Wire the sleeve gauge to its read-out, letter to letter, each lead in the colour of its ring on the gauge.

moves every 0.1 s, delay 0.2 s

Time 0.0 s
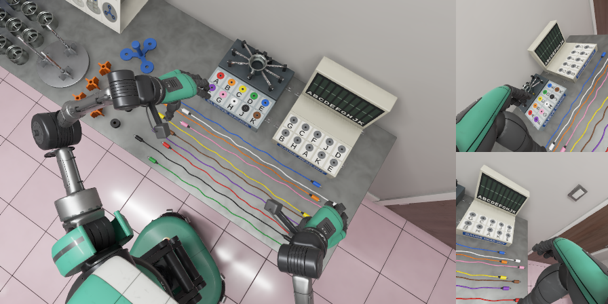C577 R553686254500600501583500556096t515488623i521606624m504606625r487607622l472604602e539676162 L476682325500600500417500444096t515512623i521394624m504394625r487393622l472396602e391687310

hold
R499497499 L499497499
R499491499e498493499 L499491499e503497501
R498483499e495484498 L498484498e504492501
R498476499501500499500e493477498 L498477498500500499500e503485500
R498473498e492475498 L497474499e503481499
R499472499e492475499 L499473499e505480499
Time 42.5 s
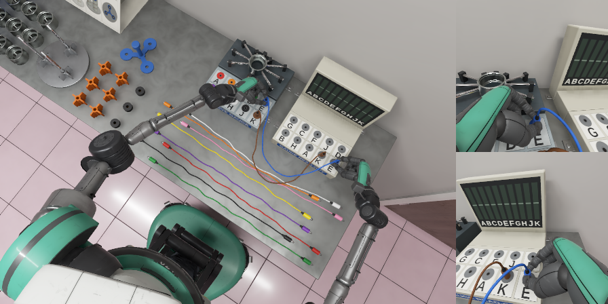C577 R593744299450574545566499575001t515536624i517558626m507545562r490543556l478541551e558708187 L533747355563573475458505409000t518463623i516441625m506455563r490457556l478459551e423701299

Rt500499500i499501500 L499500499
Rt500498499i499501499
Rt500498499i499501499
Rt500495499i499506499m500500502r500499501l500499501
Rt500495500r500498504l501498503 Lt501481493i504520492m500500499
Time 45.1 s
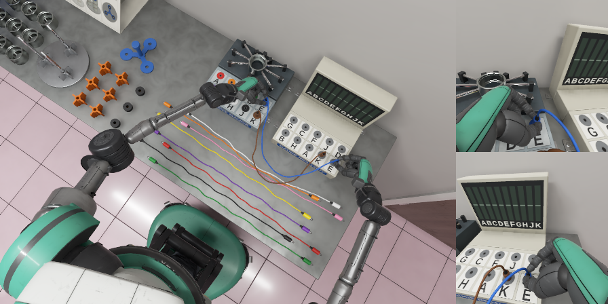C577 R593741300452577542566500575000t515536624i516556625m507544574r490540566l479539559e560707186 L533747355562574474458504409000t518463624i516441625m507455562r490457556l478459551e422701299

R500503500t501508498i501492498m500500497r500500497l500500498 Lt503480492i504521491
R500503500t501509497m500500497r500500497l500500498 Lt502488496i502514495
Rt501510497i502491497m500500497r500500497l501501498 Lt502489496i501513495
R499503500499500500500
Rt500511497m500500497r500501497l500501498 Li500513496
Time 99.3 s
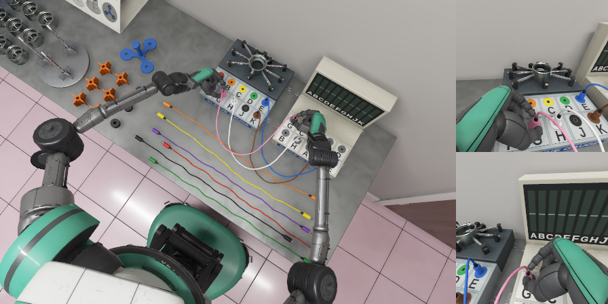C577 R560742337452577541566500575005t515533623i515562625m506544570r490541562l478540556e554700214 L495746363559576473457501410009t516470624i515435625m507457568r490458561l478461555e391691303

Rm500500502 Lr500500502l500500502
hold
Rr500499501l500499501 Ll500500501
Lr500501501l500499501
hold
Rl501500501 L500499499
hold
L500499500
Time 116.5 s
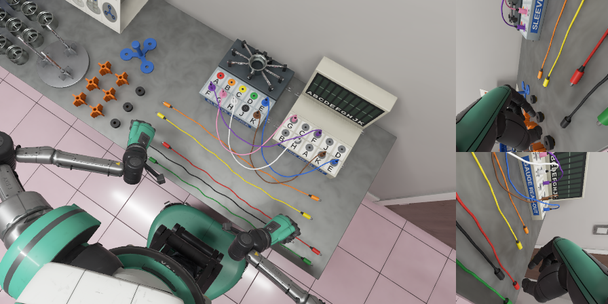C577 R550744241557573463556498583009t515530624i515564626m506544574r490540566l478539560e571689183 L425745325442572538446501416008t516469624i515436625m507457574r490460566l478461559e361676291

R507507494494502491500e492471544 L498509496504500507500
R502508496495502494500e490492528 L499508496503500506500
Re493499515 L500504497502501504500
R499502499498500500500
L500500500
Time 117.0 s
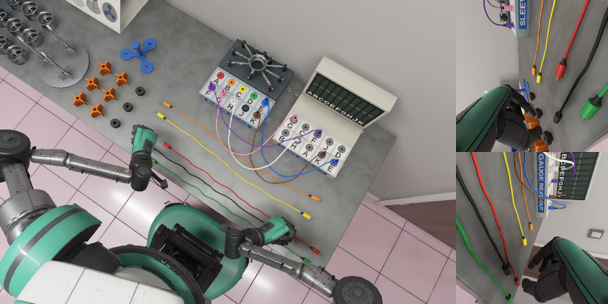C577 R550749240566562458556498583009t515530624i515564626m506544574r490540566l478539560e569672209 L423750323434562542446500416008t516469624i515436625m507457574r490460566l478461559e365683293

hold
R500500500500500500500
L500500500
R500508500 L500509500
R500520500 L500521499
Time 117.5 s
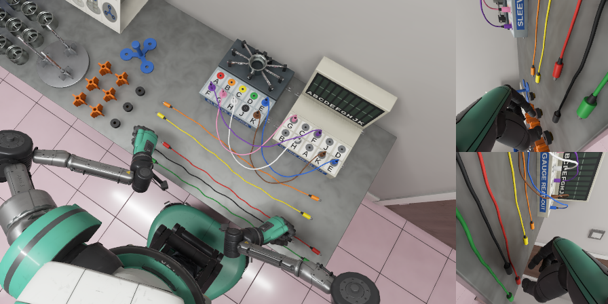C577 R550750239566561456556499583009t515530624i515564626m506544574r490540566l478539560e569672210 L423750323433561543445499417008t516469624i515436625m507457574r490460566l478461559e366683293

R500525500 L500526499
R500522501 L500522500
R500515500 L500515500
R500511500 L500510499
R500506499501500500500 L500506499
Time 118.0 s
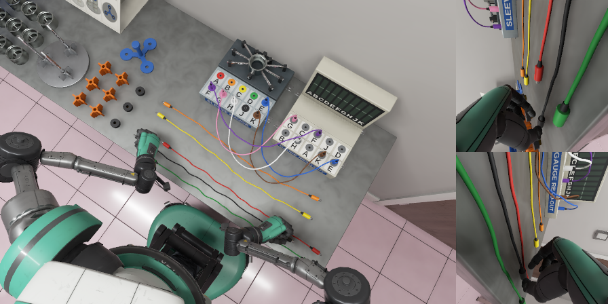C577 R550759240566561456556499583009t515530624i515564626m506544574r490540566l478539560e567677212 L423759323433561543445499416008t516469624i515436625m507457574r490460566l478461559e368687293

R500503500 L500504500
R500503500
Lt500501501
Ri500498500 Li500501500
Rt500504500i501495500 Lt501496500i501505500
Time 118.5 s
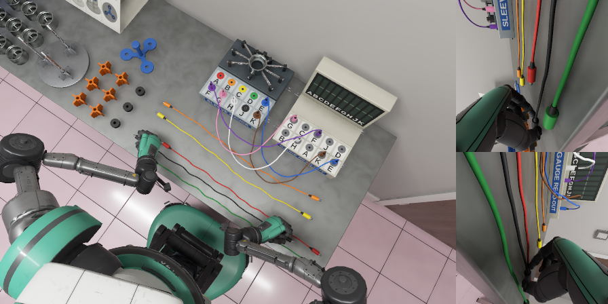C577 R550761240566561457556498583009t515530624i515563626m506544574r490540566l478539560e566679212 L423762322433561544445499417008t515469624i515436625m507457574r490460566l478461559e369689293

Lt501495500
Rt500504500i501494500 Lt501494500i501506500
Rt500504500i501493499 Li501507500
Rt500504500i501492499 Lt500495500i501508500
Rt500499500i501492499 Lt501498499i501505498
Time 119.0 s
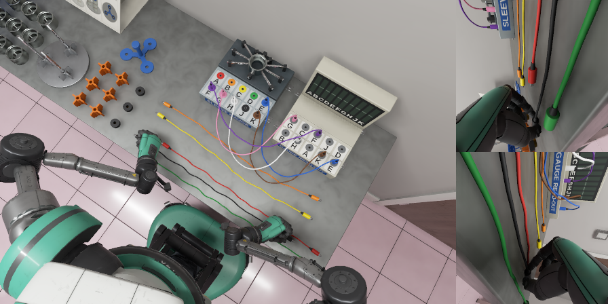C577 R550761240566561457556498583004t515534624i515561627m506544574r490540566l478539560e566679212 L424762323434561544445500417003t515465625i515438627m507457574r490460566l478461559e369689293

Rt500504499i501491498l500500499 Lt501493498i502509497m500500499r500500499l501500499
Rt501509497i502486495m500499497r500500497l501500498 Lt501489496i502513495m500500497r500500497l501500497
Rt501513496i503483494m500500497l501500497 Lt501488496i502514495
Rm500500497r500500497 Lt501488496i502515495m500500497r500500497
Rm500500497r500500497l501501497 Lm500500497r500500497l501500498
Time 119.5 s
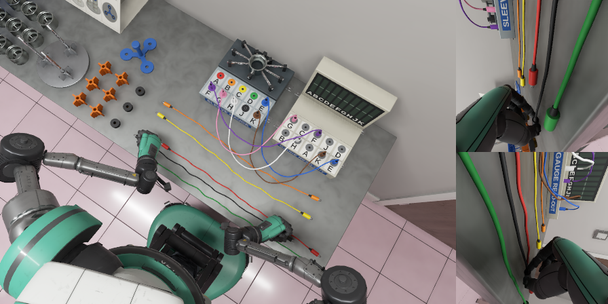C577 R550760240566561457556497583001t515536624i515560627m506544573r490540564l479539559e566679212 L424762323434561544445500417001t515464624i515440626m507456572r490460564l479461558e369689293

R499503497m500500497r500500497 Lm500500497l501499498
Rm500500497r500500497l501500498 Lm500500497r500500497l500500498
Rm500500497r500500497l500500498 Lm500500497r500500497l500500498
hold
Rm500500497r500501497l500500498 Lm500500497r499499498l500499498
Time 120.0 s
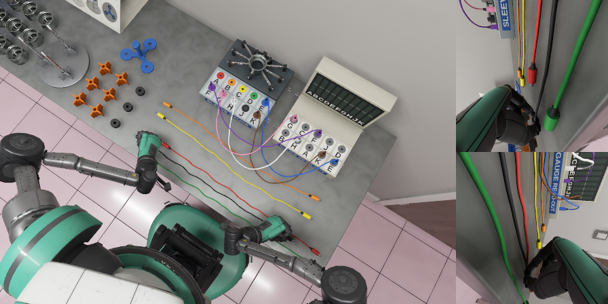C577 R550760240566561457556497583001t515536624i515560627m506544568r490540560l479540555e566679212 L424762323434561544445500417000t515463624i515440626m507456568r491460560l479460554e369689293

L499501499
R500493498500500503500m500500497l500501498 L500490499497501498500
R501478500503500506500e511479488 L502475500495501495500m500499498r500499499l500499499
R505462506507501510500m500501498r499501499 L508459504492502491500t501491497i502512496
R508452512510502514500 L516450506488503488500t500495499i501508498r500499499
R512450519512502516500r499502499l500501499 L524448509486504487500m500500501r500499500l500500501
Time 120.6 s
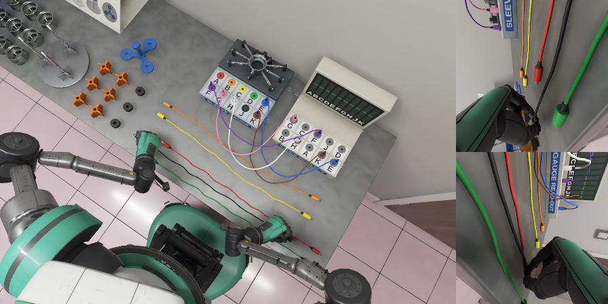C577 R550757240564565458556498583001t514535624i516558626m507544564r490541557l479540552e568675210 L424758323436564542444499417001t515464624i515440626m507456564r490459557l478459552e366686292

R516452525512501516500e513467451 L531452511486504486500m500501502r500500501
R519457531512501516500e507474457 L537458513486503486500t501493498i501507498m500501503r500500502
R521462535512501516500e504481462 L541463515486503485500t501492498l501501501
R523467538512501516500e501489471 L545468516485503485500
R524470540512501516500e500491480 L547471516485504485500
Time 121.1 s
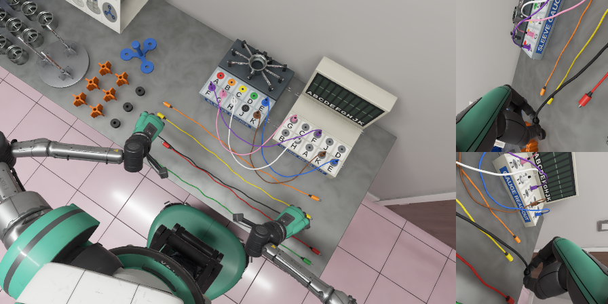C577 R557732253540588474558498581001t514535624i516558626m507545563r490543556l478542551e576657184 L440733328457587526438493422002t515465625i516441626m507456565r490458558l478459553e362672293

R525475542513501516500e500494488 L549476517486504485500e523501517
R526479543513501515500e500496495 L549481517486504485500t501492497i501509497
R527483544513501515500 L551484518486503485500t501491497i501510497m500500499
R527487545513501516500 L551488518486503486500t501489497i502511497m500499498r500499499l500499499
R527493546512502516500 L552492518486503485500t501488496i502512496r500499498
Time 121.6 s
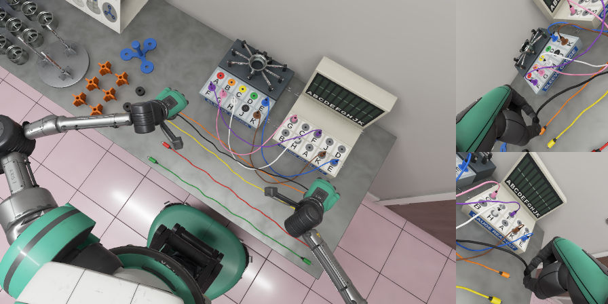C577 R567720272516598491560497580001t514535624i516558626m507545563r490543556l478542551e576654179 L463721335480598507432491427001t515465625i515440626m507456566r490458559l479460553e371673300

R528498546512502516500 L553497518486503485500t501487496i502513495m500499498l500499498
R527504546512501516500e499507522 L552504518486503485500t502487496r500500498
R527510545513501516500e498509527 L552509518487504485500t502488496e542512508
R526519543513502515500 L550518518486503485500i502513496e543515504
R524526540513502515500 L547524518486503485500
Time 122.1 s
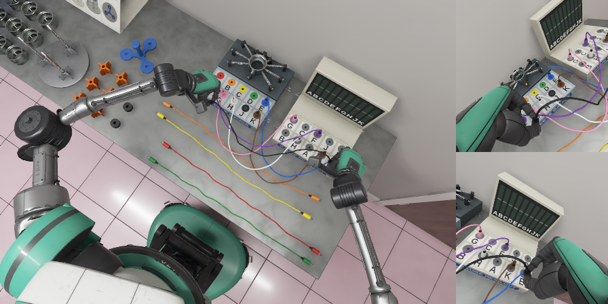C577 R580716297488599512563499578001t514535624i516558626m507545563r490543556l478542551e576656187 L491718343505598482426492433001t515464624i516441626m507455564r490457557l478458551e391679308

R520537532512501515500 L538536514486503486500
R515541524512501516500 L529540511487503486500
R510542513512502516500 L517542508487503485500
R505538505512502515500 L508538505487503485500
R501526500509501511500 L501526501490502490500
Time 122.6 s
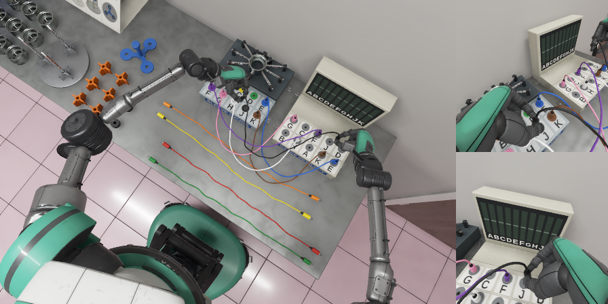C577 R590729316462586532564500577001t514535624i516558626m507545563r490543556l478542551e573668201 L513730350527586457420495440001t515464624i516441626m507455563r490458556l478458551e413688307

R499513499
L499502499500500499500
R498501499500501500500 Lt501492498i502509497
Lt500494499i501507498m499500501r500500501l500500501
R500500500 Lm499501502r500500502
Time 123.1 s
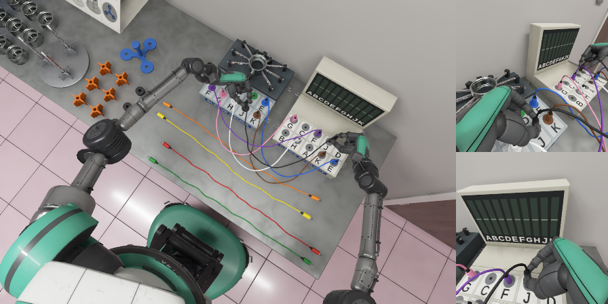C577 R591739318450575543565500576001t514535624i516558626m507545563r490543556l478542551e570681202 L516740351537575446418499443001t515464624i516441626m507455563r490458556l478458551e422694304

Lt501493498l501501502
Li501508498m500501502r500501502
hold
hold
R499503499499499498500 L500503500498500500500
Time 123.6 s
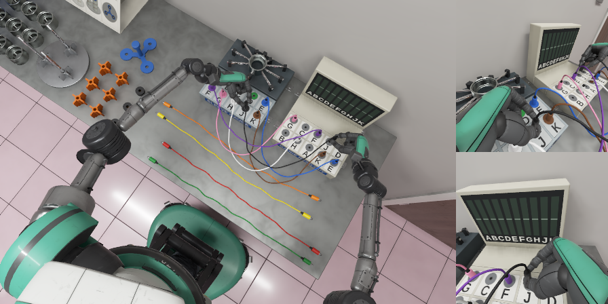C577 R591739318450575544566500575001t514535624i516558626m507545563r490543556l478542551e570681202 L516740351537575446418500443002t515465625i516441626m506456565r490458558l479459553e421694303

R499506499498499496500 L500506499497499501500
R500507500 L501507499
R500506500499500499500 L500506500
R500506500 L500506500
R499505500 L500505500
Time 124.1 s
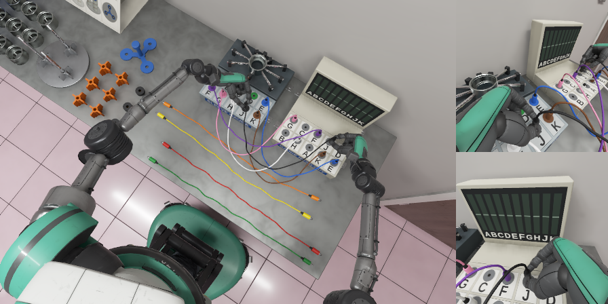C577 R591741318452577542565499576001t514535624i516558626m507545563r490543556l478542551e569682203 L516742351537574444418497442002t515466625i516441626m506456566r490459559l479459553e423694303

R499504500 L500505500
R500505499 L499505500t500492498m500500501l500500501
Lt500490497i501509497
R500504500 Lt500489497i502510497m500499499r499499499l500500499
Lt500488496i502511496m500499498r499499498l500499498
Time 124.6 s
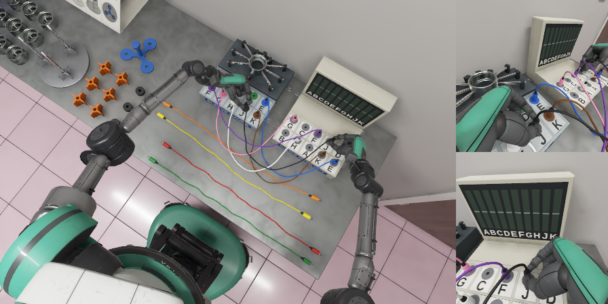C577 R591743318452577542565500576001t515535624i516558626m507545563r490543556l478542551e569683203 L516744351537574444418498442002t516466625i516441626m506456566r490459559l479459553e424695303

Lt500487496i502512496m500500497
Rt502515495i503482494l500500501 Lt501483495i502516494m500500498
R499505500t503524491i505474489m500499501r500500501 L500505500t502475490i504524489m500500499
R499507501t503528488i505470485 L500507500t503470487i506529486r500499499
R499511500t503529488i506470485m500499500 L500510500m500500499l500500499
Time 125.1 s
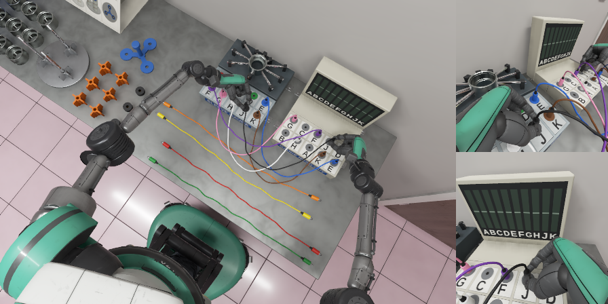C577 R591743318452577542566499576001t515535624i516558626m507545563r490543556l478542551e569683203 L516744351537574444418498442001t516465625i516442626m506456564r490458557l478459552e424695303

R499514499m500501499r500500499 L499514500
R500516499t503529487l501500499 L499516500r500500499
R499519499 L498518500
L498518500
hold
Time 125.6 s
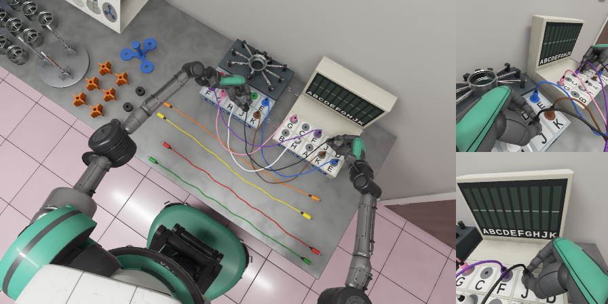C577 R591744318452577543566499575001t516535624i516556626m507545563r490543556l478542551e568684204 L516746351538574445419499442000t517464625i516442626m506455563r490457556l478458551e426695302

hold
hold
R498506500t500526489i506472487r500501500 L499506499t500473488i505527487
R498499500t499522491i505475489 L499500500t500476490i505524489
R498497500t499520492i504477490 L498498500t500478492i504522491
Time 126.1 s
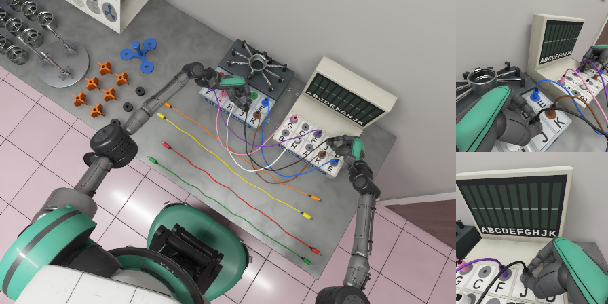C577 R591746318453577543566498575000t518536624i516557626m507545563r490543556l478542551e567685205 L516747351538574445419499442000t518464625i516442626m506455563r490457556l478459551e427695302

R498497499t499519493i504479491 L498497500t500479492i504520492
R498497499t500518494i504480492 Lt500480493i503519493
Rt500513496i502485494 Lt500481493i502518493
Rt500504499i499495499 Lt500487495i499514494m500500502r500501502l501500501
Rt502497500i495500499 Lt500498499i500503498m500501504r500501504l501501503
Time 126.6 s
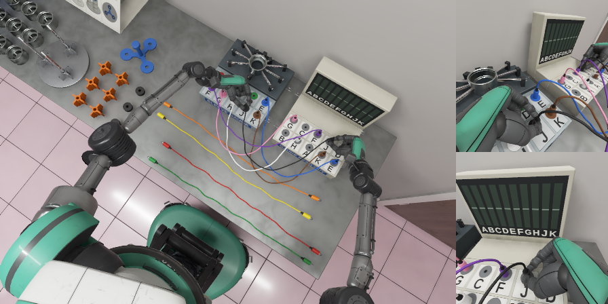C577 R591745317452578541566500575000t517536624i521558627m507545563r490543556l478542551e569684203 L516746351537575444418497442001t516464625i517441626m506455563r490457556l478459551e424695302

Rt503497500i499501499 Lt500505500i498496499m500501509r500503507l501503506
Rt503496500i499501499 Lt500506500i498495499m500501506r500502508l501502507
Rt502497500i500501500 Lt500505500l500501505
Rt501494500i499505500m500500502r500499501l500499501 Lt500504500m500500502r500500502
Rt499496500i499505499m500501504r500500503 Lm500500502r500500501l500500501
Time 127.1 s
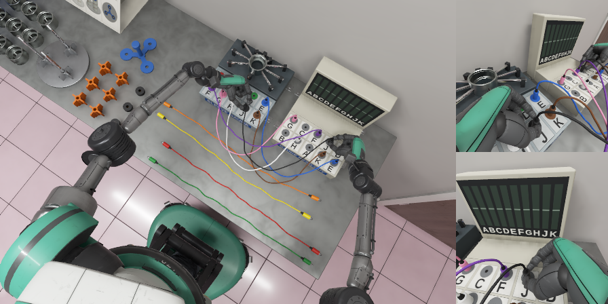C577 R591745318452577541565500576004t516534624i517560626m507545563r490543556l478542551e569684203 L516746351537574444418497442005t515468624i515438625m507457570r490460563l479461557e424695302

Rt499498500i499503499m500499505r500499505l500499504 L500500499t500502500m500500502
Rt498500500m500498507r500497505l500499504 Lm500500502
Ri500499500m500499504r500498506l501499506
Rm500501503 Lt499500500
Rm500500502r500501503l500500503 Lt500499500i500501500
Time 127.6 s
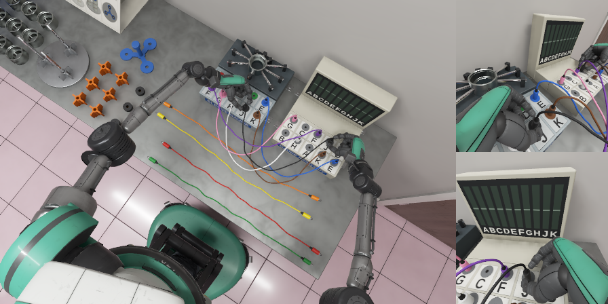C577 R591745318452577542565500576010t516529624i515565625m507544569r490541561l478540555e569684203 L516746351537574444418497442010t515472624i515436625m507457573r490460566l478461559e424695302

Rm499500502r500500502l500500502
Lt500499500
R500498499m500500502 L499498500
R503488496e505490495 L497489503
R505476493499500499500 L493477505501500501500t500499500
R506465486496499494500 L487465506506499505500
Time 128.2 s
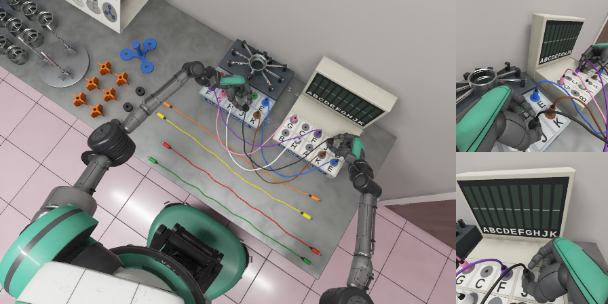C577 R591745317452577541565500576010t515529624i516564625m506544572r490540566l478539559e569684203 L516746351537574444418497442009t515471624i515436625m507457574r490460566l478461559e424695302

R505461479492499489500 L481460504510498510500e463481513
R504462471489499486500m500499501 L474461499513497513500
R501469464488499485500 L468467493513497514500
R497479459488498485500 L463477487513497514500
R494486456488498485500 L462483484513497514500
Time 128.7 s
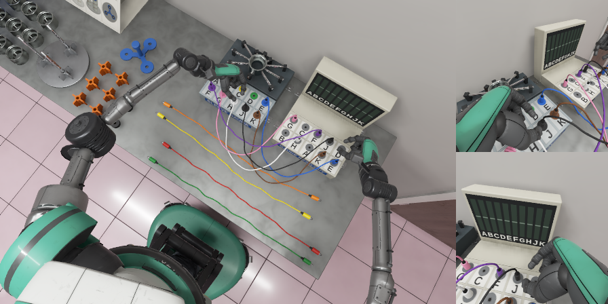C577 R594729309463587534565498576009t515529624i516564625m507544574r490540566l478539559e575668194 L508730354529584455421495440008t515470624i515436625m507457574r490460566l478461559e410688307

R491494454488498486500 L461491480513497515500
R489500454488499486500e500491468 L461496477513497515500
R487506454488498485500e498495469 L461501475513498514500
R485509456488498485500e497499471 L462505475513498514500
R484511457488498485500e497500475 L463508474513497514500
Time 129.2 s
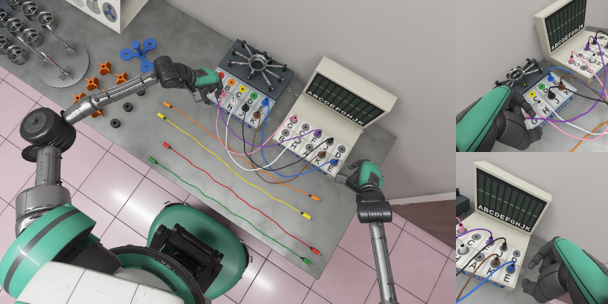C577 R592723286487598515563497578009t515529624i516564625m507543575r490540566l478539559e576659176 L487723346508597478426491433008t515470624i515436625m507457574r490460566l478461559e388680306

R483515457487499485500 L464513472513497515500
R482517458487499485500 L466515472513497515500
R482516459488499486500 L468514473513497515500
R481519459488498486500 L468517472513497515500
R481519460488498485500 L469519470513497515500
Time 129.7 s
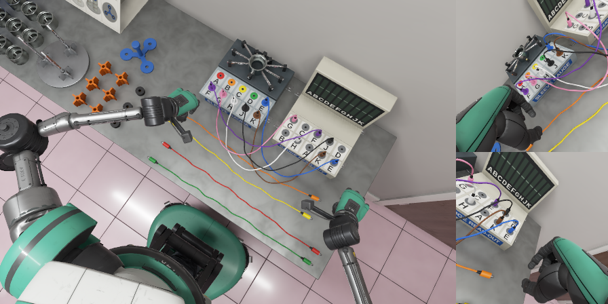C577 R585730261517598493560496580009t515529624i516564625m507543575r490540566l478539559e574661161 L466728332482598504433491426008t515470624i515436625m507457574r490460566l478461559e373676300

R480520460488499485500 L470521470513497514500
R479521461488499485500 L471522470513497514500e502510497
R478521462488499485500 L472524470513497515500e507514499
R478521463488499485500 L474524470514496515500
R478521465488499486500 L477525471514496515500
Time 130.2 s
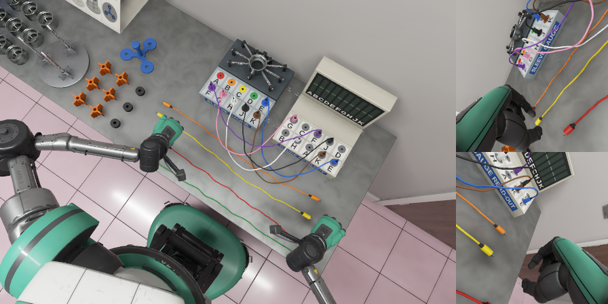C577 R575740240542587475557496582009t515529624i516564625m507543575r490540566l478539559e574665159 L449738318458588524439493421008t515470624i515436625m507457574r490460566l478461559e371681298

R480519469488499486500e502520521 L481522473513497514500
R486512480491499490500e501517516 L488516482509498511500
R493506489494500494500e500512510 L494508490505498507500
R497503495497500496500 L500505495503500504500e506513496
R497503496497500496500 L505504494503501502500e497528481
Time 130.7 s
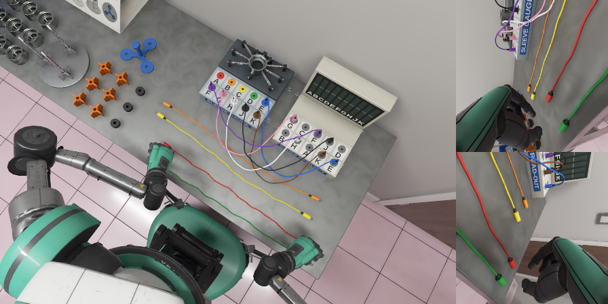C577 R567747225559571462555498583009t515529624i516564625m507543575r490540566l478539559e574671166 L439747306440571538444497417008t515470624i515436625m507457574r490460566l478461559e378691298

R497503496497500496500 L501504495503500502500e487541463
R496503496497500497500 L493504497503498504500e484541456
R496502495497500497500 L492503498504498504500e488531462
R497502496497500497500 L494503497504499504500e494524468
R498502497498500497500 L496503498503499503500e497515478
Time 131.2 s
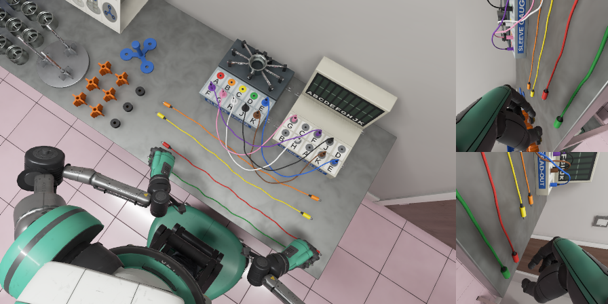C577 R566749223564565459555499584009t515529624i516564625m507543575r490540566l478539559e575674170 L439749304436565540445498416008t515470624i515436625m507457574r490460566l478461559e375705286

L498502499e499507489
hold
hold
R501513500500499501500e498508497 L500513500
R501525500e496516499 L501524500
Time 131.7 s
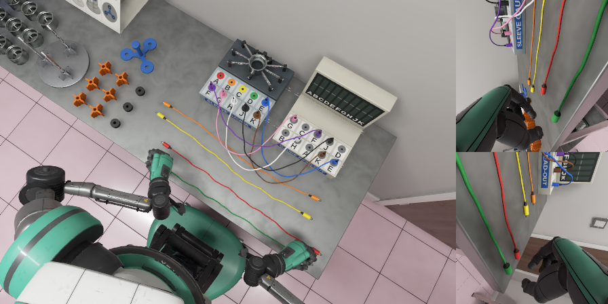C577 R565749221566561457555499584009t515529624i516564625m507543575r490540566l478539559e575676172 L437750303433561542447499415008t515470624i515436625m507457574r490460566l478461559e373712276

R501526500e497515503 L501526499
R501519501 L501520499
R500514500 L500514500
R499509500 L499509500
R500505500 L500505500
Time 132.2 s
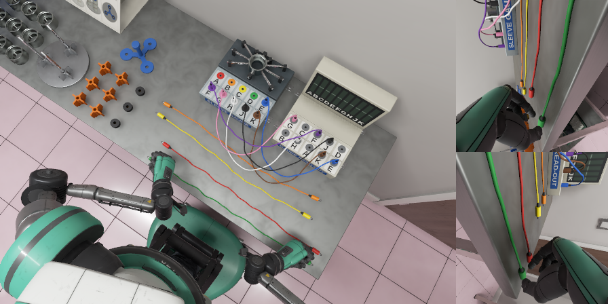C577 R565759221566562457554500584009t515530624i516564625m507543575r490540566l478539559e573681173 L437759303433561542447499415008t515470624i515436625m507457574r490460566l478461559e374714275

R500503500 L500503500
R500502499
hold
Rt501500501
Rt500501501i500497500 Lt501498500i500501500
